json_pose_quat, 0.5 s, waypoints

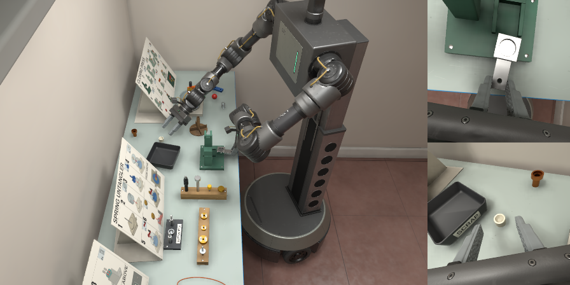R 621 -204 56, 77 29 -57, 35 -94 0, 55. L 341 4 35, 32 -13 -94, -38 -92 0, 24. Base. Camera 788 1246 1404, -19 -68 -71, -96 26 1
{"right": {"position": [0.621, -0.204, 0.056], "rotation": [0.083, -0.873, -0.159, -0.454], "gripper": 0.055}, "left": {"position": [0.341, 0.004, 0.035], "rotation": [0.033, 0.966, -0.193, 0.172], "gripper": 0.024}, "base": [0.000, 0.000, 0.000]}

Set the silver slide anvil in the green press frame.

{"left": {"position": [0.344, 0.005, 0.031], "rotation": [0.034, 0.965, -0.192, 0.176], "gripper": 0.000}}
